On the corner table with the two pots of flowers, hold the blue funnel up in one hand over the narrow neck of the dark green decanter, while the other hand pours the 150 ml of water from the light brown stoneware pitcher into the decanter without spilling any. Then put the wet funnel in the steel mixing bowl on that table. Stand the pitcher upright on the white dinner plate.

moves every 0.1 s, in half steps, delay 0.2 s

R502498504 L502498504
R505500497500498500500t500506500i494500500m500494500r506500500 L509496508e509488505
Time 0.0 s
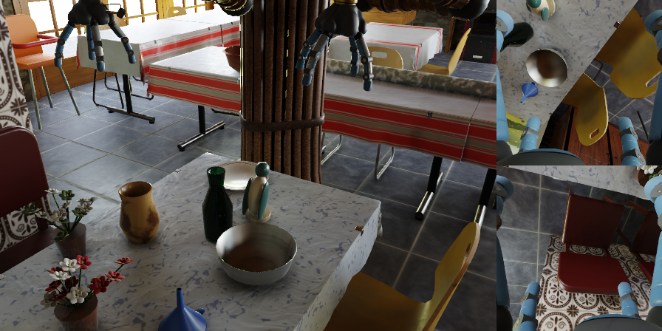C526 R379579591497600492409494458195t500390679i609500679m500609679r391500679e471517546 L554577541491600500570506571196t500610679i610500679m500390679r390500679e653534581

R510504488499494502500t500512500i489500500m500489500r511500500 L519494511e521468513
R519512474499486504500t500511500i489500500m500489500r511500500 L539490522e539472522
R529518457499478507500t500509500i489500500m500489500r511500500 L560484535e551484530
R538524440499472510500t500506500i489500500m500489500r511500500 L576480544e564498539
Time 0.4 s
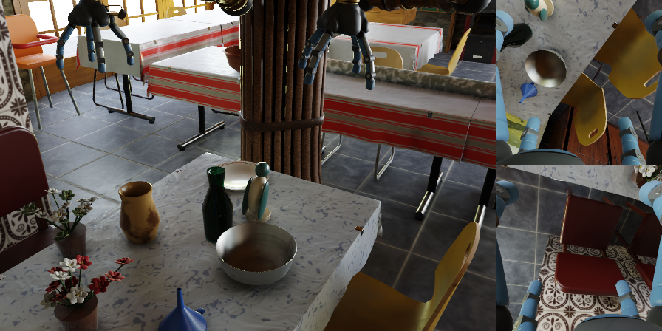C526 R380580588497600492411493455182t500399679i601500679m500601679r399500679e473517546 L557576542491600500570506571196t500610679i610500679m500390679r390500679e656531582

R544530430499468510500t500505500i489500500m500489500r511500500 L588478548
R545532428499466510500t500505500i489500500m500489500r511500500 L593478551
R544532427499464510500t500507500i489500500m500489500r511500500 L592476552
R542534426498464512500t500508500i489500500m500489500r511500500 L583478550
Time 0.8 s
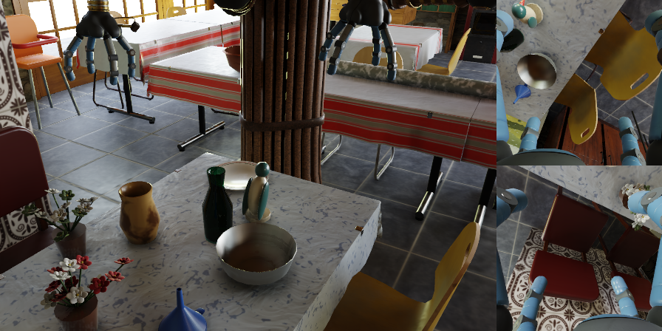C526 R388586574492599491424488436160t500408679i588500679m500588679r412500679e488522544 L574572551491600499570507571196t500610679i610500679m500390679r390500679e670529592

R542534426498464512500t500508500i489500500m500489500r511500500 L575480545e560470565
R544534427498464512500t500508500i489500500m500489500r511500500 L560484535e546458557
R544534427499466510500t500509500i489500500m500489500r511500500 L539488522e528482535
R542534426499466510500t500509500i488500500m500488500r512500500 L521494513e511496515
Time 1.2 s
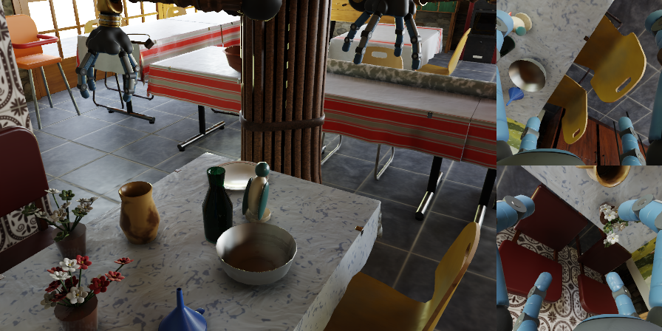C526 R398594557487598488446482418138t500417679i575500679m500575679r425500679e506529545 L592568561491600499570507571196t500610679i610500679m500390679r390500679e686526606

R542534423497464510500t500509500i488500500m500488500r512500500 Le503502503
R541534424497464510500t500509500i488500500m500488500r512500500
R541534427499466510500t500511500i487500500m500487500r513500500e553542519 L497498503
R543534429499466510500t500512500i487500500m500487500r513500500
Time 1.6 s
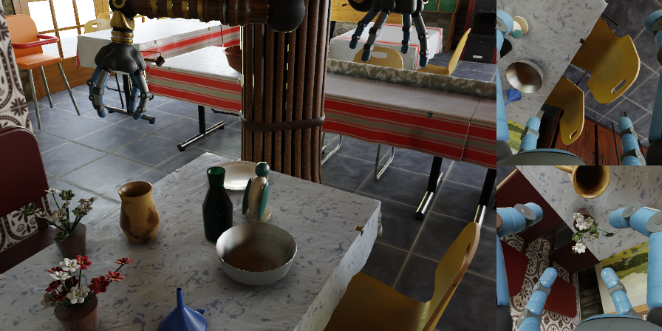C526 R407602539483597483471478407113t500429679i561500679m500561679r439500679e521536548 L596567563491600500570507571196t500610679i610500679m500390679r390500679e691523612

R543534429497464510500t500512500i487500500m500487500r513500500
R541534427497464510500t500513500i487500500m500487500r513500500
R541536427498466512500t500513499i487500499m500487499r513500499
R542534426498466512500t500513499i494500499m500494499r506500499
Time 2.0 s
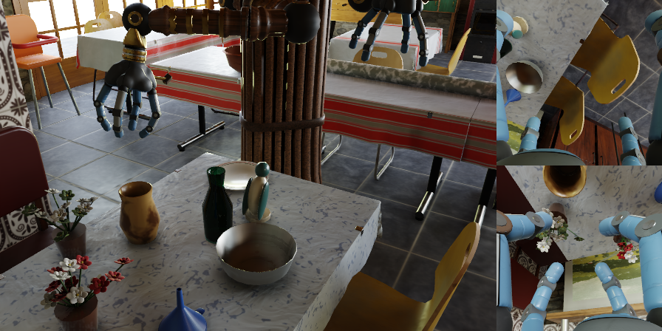C526 R416610522481596478499477403083t500443679i546500679m500546679r454500679e531544552 L596567563491600500570506571196t500610679i610500679m500390679r390500679e690523611

R541536427498464509500t500513500i495500500m500495500r505500500e523544517
R538536427498464509500t500512500
R538538427498464512500t500503499i492500498m500492498r508500498
R540538426497464510500t500512494i478500490m500478490r522500490
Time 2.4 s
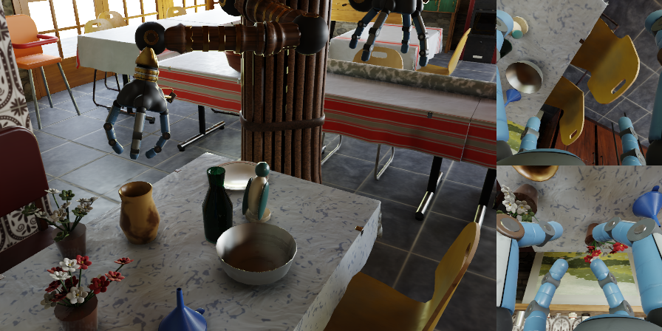C526 R426618505480594472527478406057t500460679i537500679m500537679r463500679e538552556 L596567563491600500570506571196t500610679i610500679m500390679r390500679e690523611

R538538427497464510500t500503499i496500498m500496498r504500498
R540538429498464512500t500510497i491500496m500491496r509500496
R538538427498466512500t500512496i488500494m500488494r512500494
R538540427498466509500t500496502i510500504m500510504r490500504e490540505
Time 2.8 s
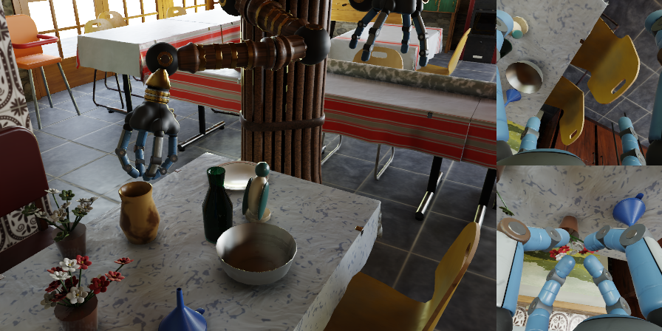C526 R434626490481593467551480416033t500469675i522500673m500522673r478500673e541560559 L596567563491600500570506571196t500610679i610500679m500390679r390500679e690523611

R537540429498464509500t500491504e485542503
R535542428497464510500t500489505
R534544429497464510500
R534546432497464510500
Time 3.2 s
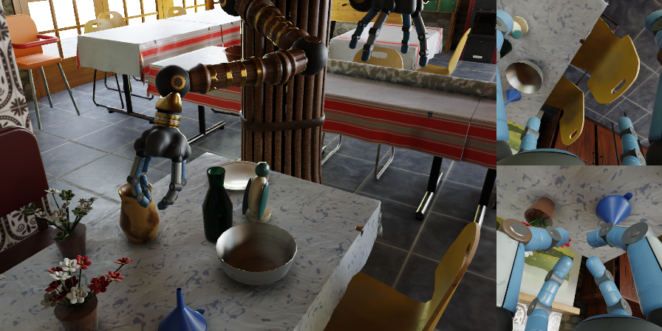C526 R444636471484591462575486435044t500467678i530500677m500531677r469500677e539568560 L596567563491600500570506571196t500610679i610500679m500390679r390500679e690523612

R532548432497466510500
R530552434497466510500
R528556437497464510500
R521558447498466509500
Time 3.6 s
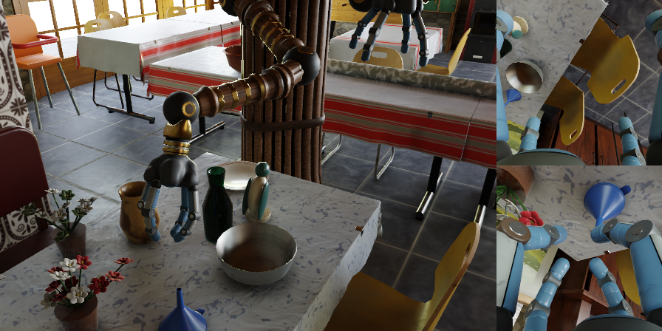C526 R452647455488590457590492458050t500465679i534500678m500534678r466500678e535575560 L596567563491600500570506571196t500610679i610500679m500390679r390500679e690523612

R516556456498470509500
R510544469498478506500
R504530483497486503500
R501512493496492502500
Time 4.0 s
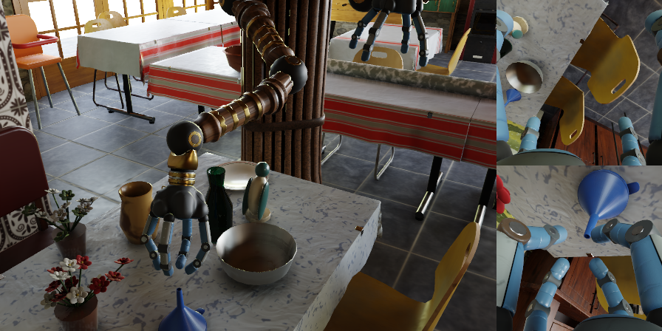C526 R458660443492589455598499481050t500465679i534500678m500534678r466500678e526581558 L596567563491600500570506571196t500610679i610500679m500390679r390500679e690523612

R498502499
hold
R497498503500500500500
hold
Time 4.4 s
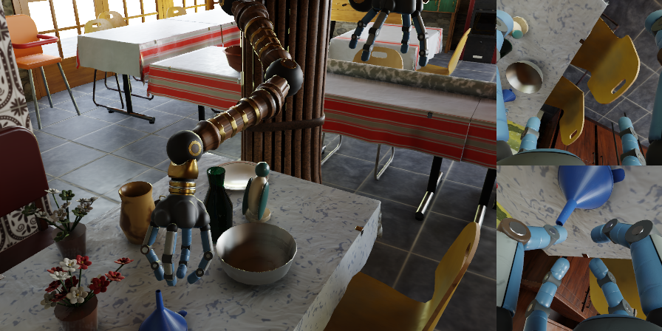C526 R458663441494588454599500486050t500465679i534500678m500534678r466500678e523583558 L596567563491600500570506571196t500610679i610500679m500390679r390500679e690523612

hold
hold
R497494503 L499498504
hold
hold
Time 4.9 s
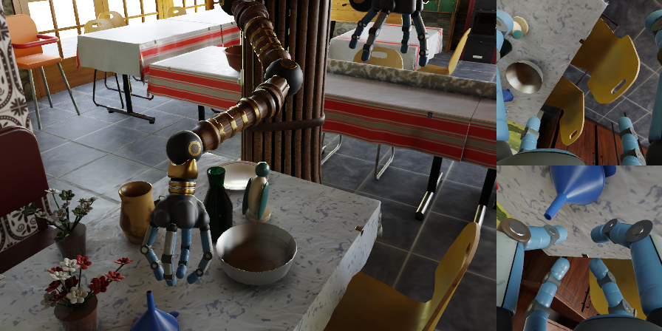C526 R458664441494588454599500486050t500465679i534500678m500534678r466500678e523583558 L596567563491600500570506571196t500610679i610500679m500390679r390500679e690523612

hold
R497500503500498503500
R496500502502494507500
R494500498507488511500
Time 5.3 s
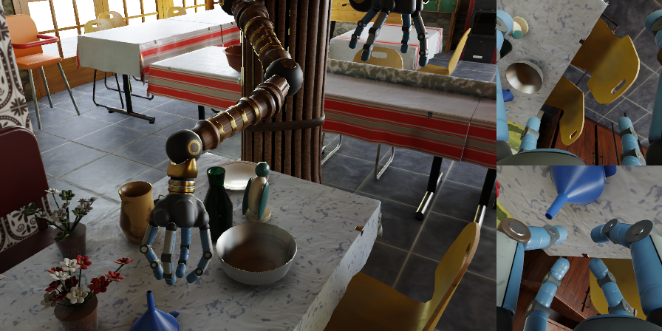C526 R458663442493588454599500486050t500465679i534500678m500534678r466500678e523583558 L596567564491600500570506571196t500610679i610500679m500390679r390500679e690523612

R493500496508484515500
R490500497510480519500
R488500495512476523500
R488500495512476523500
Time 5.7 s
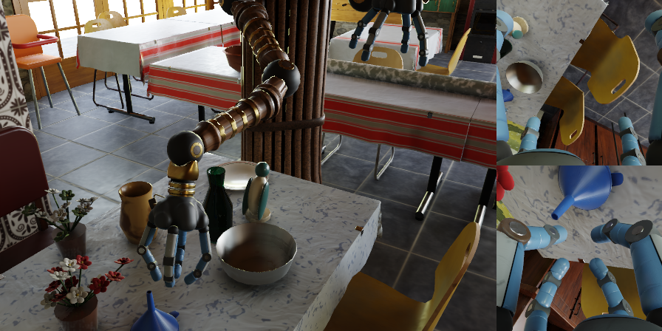C526 R456664441489590457599510497050t500465679i534500678m500534678r466500678e521584558 L596567563491600500570506571196t500610679i610500679m500390679r390500679e690523612

R491502495512476523500
R490502494512476523500
R488502495512476523500
R488502495509476523500
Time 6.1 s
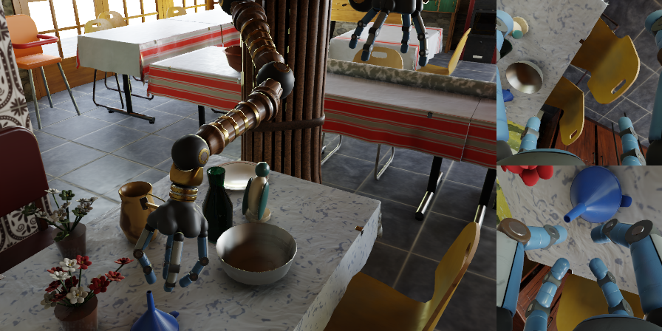C526 R454664439480591463595527517050t500465679i534500678m500534678r466500678e517585557 L596567563491600500570506571196t500610679i610500679m500390679r390500679e690523612

R487502497509476523500
R484500497512476523500
R483500499512476523500
R483502501509478521500
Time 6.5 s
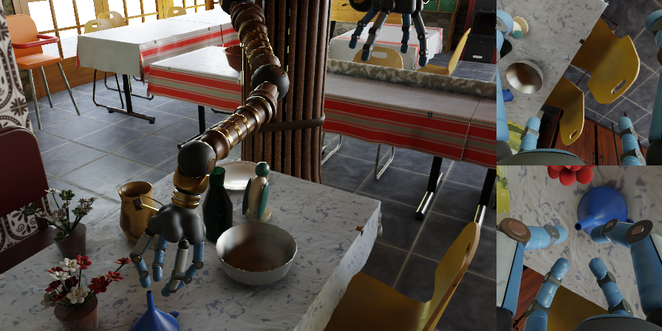C526 R451665438472590466585540535050t500465679i534500678m500534678r466500678e513587557 L596567563491600500570506571196t500610679i610500679m500390679r390500679e690523612

R482504503509482518500
R486500501505488512500
R492498503502494507500
R497498503500496503500
